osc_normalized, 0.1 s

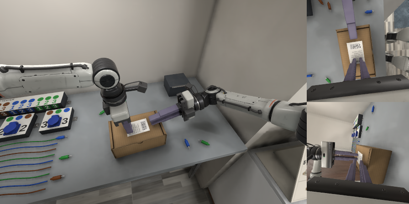R 482 -5 105, -26 93 -25, 7 -25 -97, 13. L 455 88 92, 4 -10 -99, -96 -27 -1, 13. Base. Camera 150 -1 551, 70 -1 -72, -2 -100 0

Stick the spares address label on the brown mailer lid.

[0.019, -0.066, 0.037, -0.069, -0.019, -0.002, 0.21, 0.005, -0.015, 0.020, 0.000, 0.000, 0.000, 0.79, 0.000, 0.000, 0.000]
